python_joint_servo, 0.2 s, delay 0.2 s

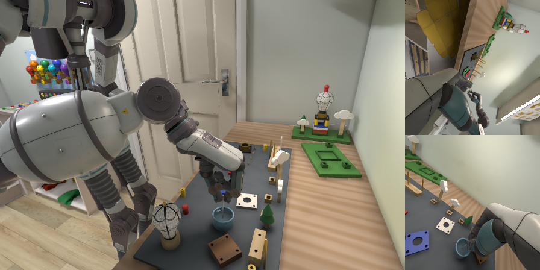R joints 13 48 -20 121 22 -73 43, 559 -312 95, 2 -1 -100, 100 -9 2, 0, tips 21 46 153, 25 65 155, 9 55 83. L joints -33 19 0 119 128 -44 40, 319 127 146, 30 -72 62, -69 29 66, 119, tips 21 14 152, 30 -130 154, 6 -130 154. Torso joints 563. Base. Camera 632 -689 415, -26 88 -40, 96 25 -7
right.servo_j([0.228, 0.840, -0.348, 2.118, 0.392, -1.277, 0.745])
right.gripper.move(0.000)
right.move_thumb(0.021, 0.046, 0.153)
right.move_index(0.025, 0.065, 0.155)
right.move_middle(0.009, 0.055, 0.083)
left.servo_j([-0.569, 0.332, -0.002, 2.076, 2.228, -0.760, 0.693])
left.gripper.move(0.119)
left.move_thumb(0.021, 0.014, 0.152)
left.move_index(0.030, -0.130, 0.154)
left.move_middle(0.006, -0.130, 0.154)
torso.move(0.563)
base.move(0.000, 0.000, 0.000)

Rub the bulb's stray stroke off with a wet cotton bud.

right.servo_j([0.224, 0.838, -0.349, 2.114, 0.386, -1.270, 0.746])
right.move_thumb(0.022, 0.050, 0.152)
right.move_index(0.026, 0.061, 0.154)
left.move_thumb(0.022, 0.014, 0.152)
